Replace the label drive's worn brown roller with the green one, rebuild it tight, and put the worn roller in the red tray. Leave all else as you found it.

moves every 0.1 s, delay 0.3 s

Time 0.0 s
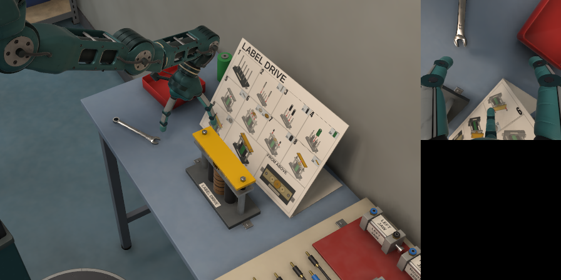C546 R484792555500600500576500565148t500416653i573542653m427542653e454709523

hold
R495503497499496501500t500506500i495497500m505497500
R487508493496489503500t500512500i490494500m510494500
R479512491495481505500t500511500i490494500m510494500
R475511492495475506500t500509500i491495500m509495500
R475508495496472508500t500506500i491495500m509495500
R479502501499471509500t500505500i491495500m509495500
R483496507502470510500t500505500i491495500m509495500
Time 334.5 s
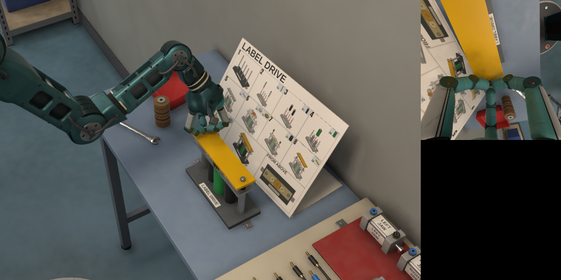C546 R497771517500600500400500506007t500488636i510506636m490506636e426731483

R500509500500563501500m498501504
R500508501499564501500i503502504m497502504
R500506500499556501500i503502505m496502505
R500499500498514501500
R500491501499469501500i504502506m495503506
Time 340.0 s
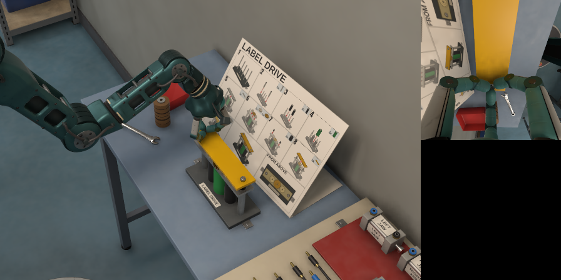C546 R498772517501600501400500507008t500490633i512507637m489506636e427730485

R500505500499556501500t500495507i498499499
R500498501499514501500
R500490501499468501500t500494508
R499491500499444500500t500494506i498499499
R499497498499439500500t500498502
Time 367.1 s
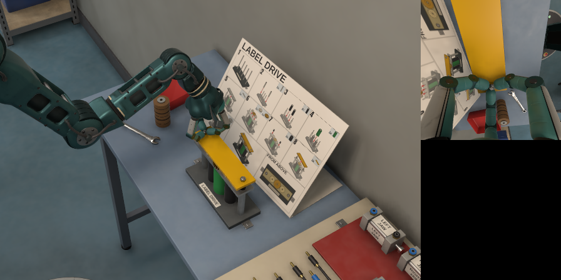C546 R497773517500600500401500514009t500487636i512507636m489506636e426730484

R501501500500518500500
R500501500500534500500
R501501500500542500500
R501501500500541500500
R501501500499527500500
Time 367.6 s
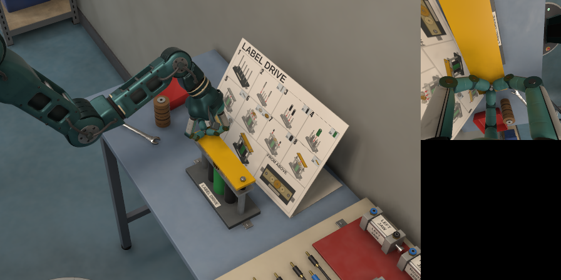C546 R497773517500600501407500537009t500488635i512507636m489506636e428729487

hold
hold
hold
R500501500t500506496i491495493m509495493
Rt500500499i499500500m501500500
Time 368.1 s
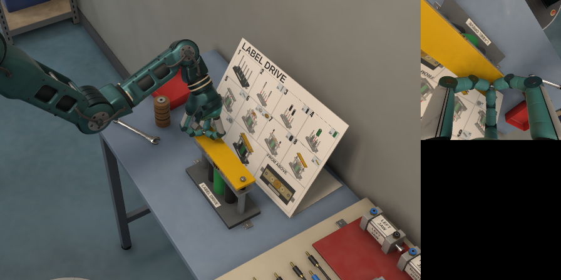C546 R497773517500600500428500569009t500488636i512507636m489506636e432725491

R500500500t500499500i501500500m499500500
R500498500t500498500i502501500m498501500
R500494500t500497500i502501500m498501500
R500489501t500497500i503501500m498501500
R501491501t500497500m497501500
R500496500
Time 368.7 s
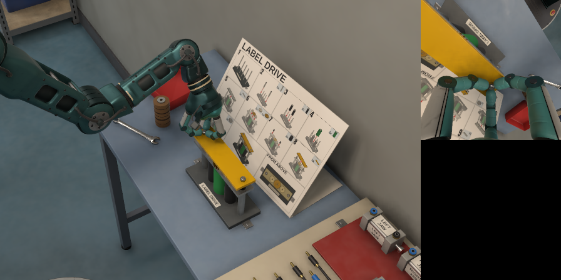C546 R497772517500600500428500570013t500486636i513508636m487507636e432725491

Rt500499501
R500500500
hold
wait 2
R500500500500478500500t500499500i501500500m499501500
R500501500500459500500
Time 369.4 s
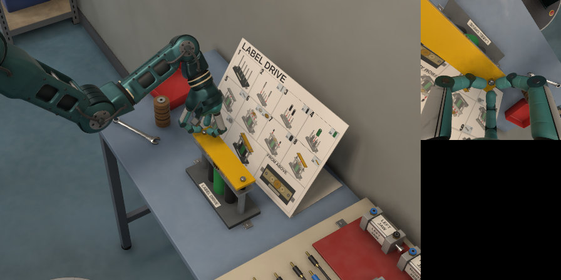C546 R498769517500600500428500570019t500483637i516509637m485509637e433725491

R499507499500467500500
R500512499t500499500
R500511499
hold
hold
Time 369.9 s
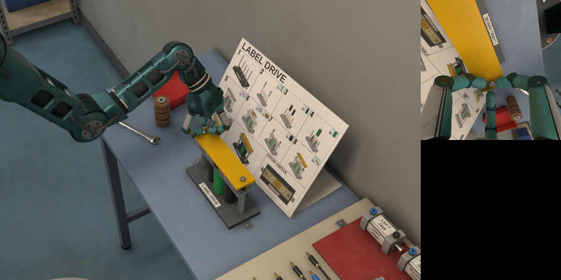C546 R497772517500600499407500536021t500482637i516509637m484509637e428729487

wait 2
Rt500505500i496498500m504498500
hold
Ri496498500m504498500
R500501501500500500500t500504500i496498500m504498500
Rt500504500i500500501m504498500
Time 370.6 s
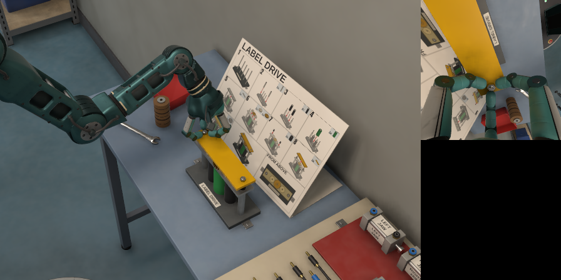C546 R498773517500600500407500536015t500485636i514508636m486508636e428729487

Rt500501500i501500500m504498500
Rt500503497i494496496m505497496
R500502500t500508493i487492489m511494490
Rt500512491i482490485m516491486
Rt500510493i485491488m514492489
R500501500500510500500t500511492i483490486m515491487
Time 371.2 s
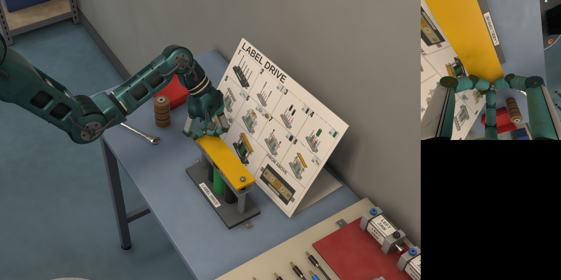C546 R498773517500600500407500536008t500488636i512507636m490506636e428729487

R500501500500526500500
R500501500500539500500
R500501500500544500500m516491486
R500501500500535500500
R500501500499518500500
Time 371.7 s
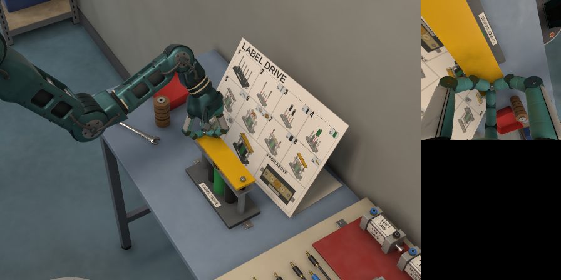C546 R497773517500600500417500556009t500488636i512507636m489506636e431726490

R500501500499506500500
hold
hold
Rt500506495i490494493m509495493
Rt500500499i499500500m501500500
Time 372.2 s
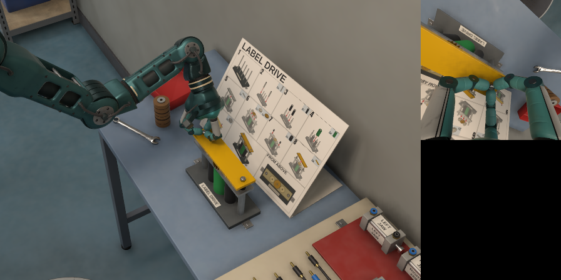C546 R497773517501600500445500584010t500488636i512507636m489507636e435723493

R500500500t500499500i501500500m499500500
R500499501t500498500i502501500m499501500
R500494501t500497500i502501500m498501500
R501489500t500497500i503502500m497501500
R501490500t500497500i502501500
Rm498501500
hold
Rt500499501
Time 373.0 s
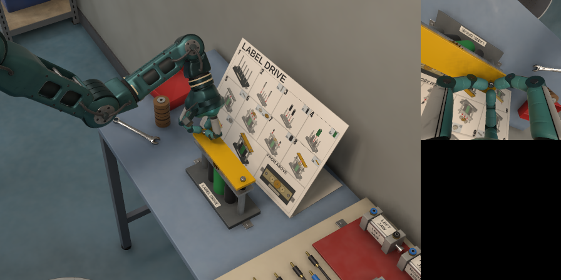C546 R498770517500600500446500584016t500484636i515508636m486508636e435722493

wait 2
R505498490500498500500t500498500i502501500m498501500
R512496479500496500500
R519494467501494500500
R523493460501492500500
R526494456500490500500
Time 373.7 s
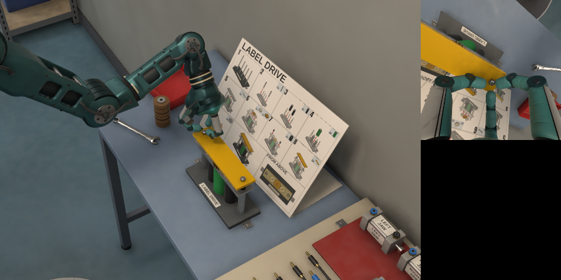C546 R499769514500600500444501583020t500481637i516509636m484509636e436723491

R526496456499489500500
R526498456500489500500
R525501458500490500500
R523507462500492499500
R519512468500493499500
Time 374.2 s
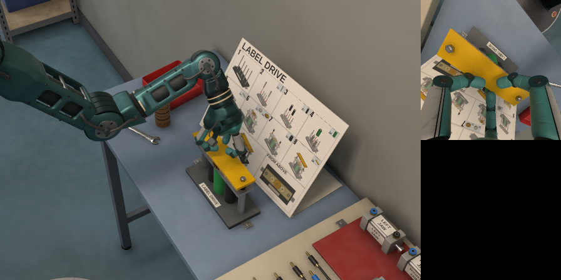C546 R512766493500600500431500572023t500480637i517510637m483510637e441723480

R511515481
R504515492500498499500
R501510499
hold
hold
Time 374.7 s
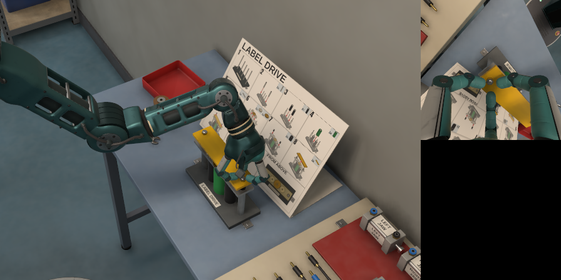C546 R521771477499600501423499564023t500480637i517510637m483510637e444723474

hold
hold
Rt500505500i496498500m504498500
hold
Rt500505500i496498500m504498500
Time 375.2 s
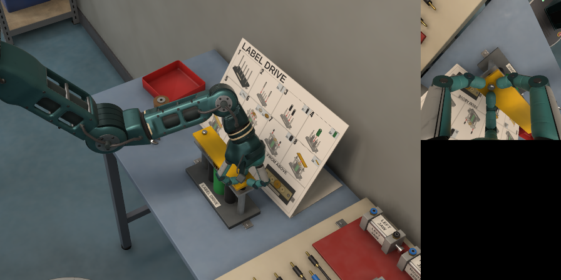C546 R521773477500600500422500563023t500480636i517510636m483510636e443723474

Rt500504500i496498500m504498500
Rt500504500i496498500m504498500
Rt500504500i496498500m504498500
Rt500499500i499500500m501500500
Rt500504496i493496495m506496495
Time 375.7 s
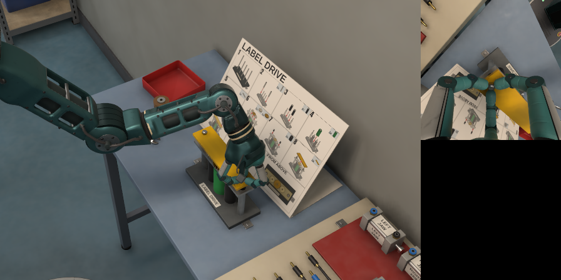C546 R521773477500600500422500563011t500487636i513507636m488507636e443723474

Rt500509492i487493489m513493489
R500501500t500513490i483490485m517490485
R500501500500509500500t500512492m516491486
R500501500500526500500
R500501500500539500500
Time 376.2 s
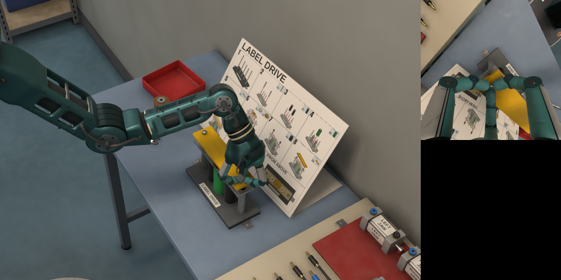C546 R521773477500600500422500563008t500488635i511506636m490506636e443723474

R500502500499544501500
R500502500499534501500t500512491
R500501500499518500500
hold
hold
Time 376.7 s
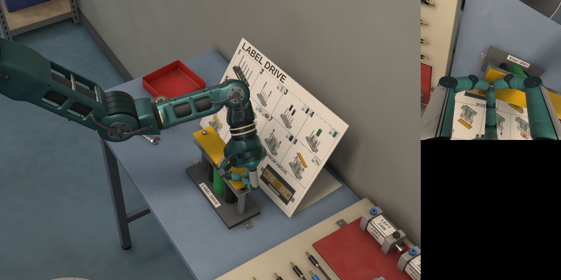C546 R521773477500600500470500595009t500488636i512507636m489506636e452715478

Rt500510493i487492489m513492489
Rt500503498i495497497m505497497
R500500500t500499500i501500500m499500500
R500499500t500498500
R500494500t500498500i502501500m498501500
R500489500t500497500i502501500m498501500
R500491500t500496500i503502500m497502500
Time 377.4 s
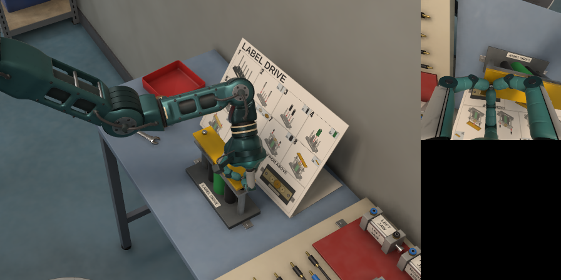C546 R521773477500600499475501597010t500487636i512507637m488507636e453714478

R500496500t500497500
hold
hold
hold
R500500500501478500500t500499500m499501500
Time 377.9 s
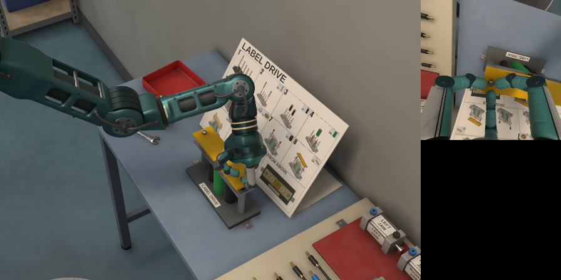C546 R521769477500600499475501597018t500482636i515509637m485508636e453714478

R500501500501459500500
R498508499500467500500i501500500
R499512499
R500510500500498500500
R501505501
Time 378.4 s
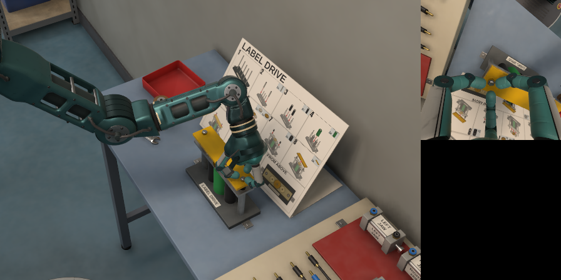C546 R521771477500600500440500580020t500481636i516509637m484509637e447720476

hold
hold
hold
Rt500505500i496498500m504498500
hold
Ri496498500
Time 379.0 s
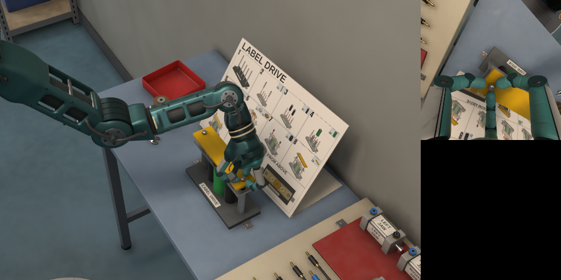C546 R521773477500600500439500579020t500481636i516509636m484509636e446720475

Rt500504500i496498500m504498500
Rt500504500i496498500m504498500
Rt500499500i501500500
Rt500503497i494497496m505497496
Rt500508493i488493490m511493490
Rt500512491i483490486m516491486
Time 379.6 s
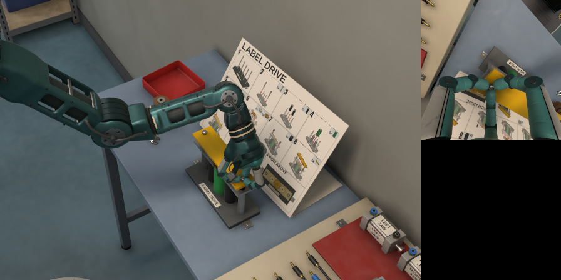C546 R521773477500600500439500579009t500487637i512507637m489506637e446720475

Rt500510493i485491488m514492488
R500501499500509500500
R500501499500526500500t500511493i484491487m515491487
R500501500500539500500
R500501500500544500500t500511492m516491486
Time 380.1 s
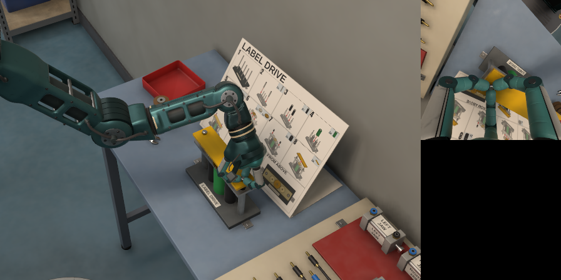C546 R521773477500600500442500582008t500488635i511506635m490506635e447720476

R500501499499535500500
R500501499499518501500
hold
hold
Rt500509494i487492490m513493490
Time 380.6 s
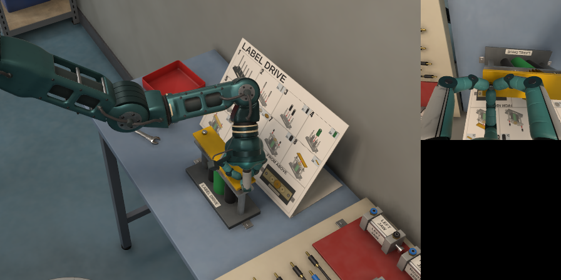C546 R521773477500600500496500600010t500487636i512507636m489506636e456710479

R500500500t500503498i495497497m505497497
Rt500499500i501500500m499500500
R500499500t500498500
R500494500t500497500i502501500m498501500
R500489500t500497500i502501500m498501500
R500490500t500497500i503502500m497502500
Ri502501500
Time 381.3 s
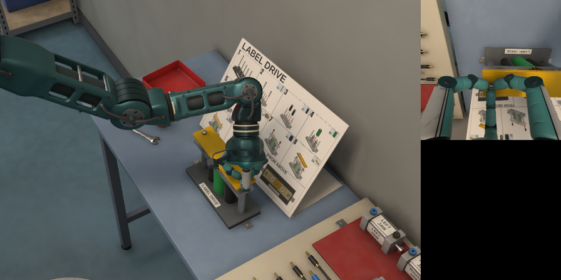C546 R521772477500600500497500600012t500486636i513507637m488507636e457709479

hold
hold
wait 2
R497494505500499500500t500497500i503501500m498501500
R492489513500497500500t500492500i507504500m493504500
R483488526500494499500t500487502i512507500m488507500
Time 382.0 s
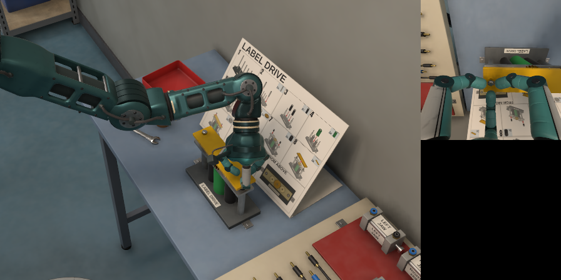C546 R521769477500600500496500600018t500482636i515509636m485509636e457710479

R475490537500490500500t500485505i515509506m485509506
R471492545500488500500t500485511i512507510m488507510
R470494546500486500500t500489510i508505509m492505509
R470497546500484500500i506503507m494503507
R471498545500483501500
